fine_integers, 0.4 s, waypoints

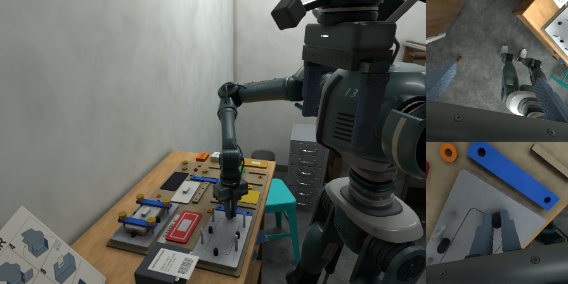R 361 -156 44, 0 1 -100, -96 -29 0, 12. L 331 301 525, 0 0 -100, 0 -100 0, 110. Base. Camera 549 628 649, -16 -91 -39, -98 18 -3
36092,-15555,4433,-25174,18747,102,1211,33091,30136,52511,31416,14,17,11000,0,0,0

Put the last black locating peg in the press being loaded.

36031,-15492,3187,-25285,18718,59,10,33127,30142,52466,31415,14,12,11000,-29,25,-2
